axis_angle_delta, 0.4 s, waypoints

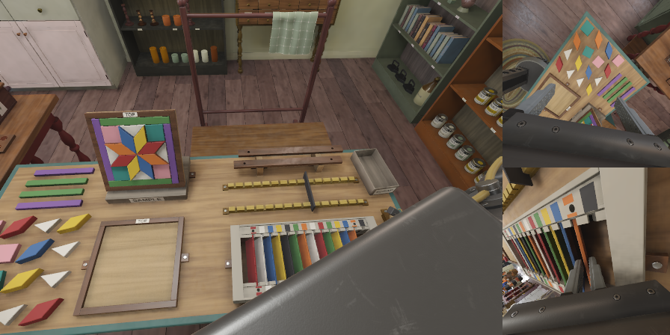R 196 -440 38, 22 53 -82, -32 -76 -57, 13. L 640 515 431, -2 -1 -100, 99 11 -2, 110. Camera 141 4 803, 52 -30 -80, -46 -89 3

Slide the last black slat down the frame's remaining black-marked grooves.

right position: 0.2 -1.4 2.0; rotation: -0.13 -0.68 0.72 0.1; gripper: 1.2
left position: 0.0 0.1 -0.2; rotation: 0.14 0.03 0.99 0.3
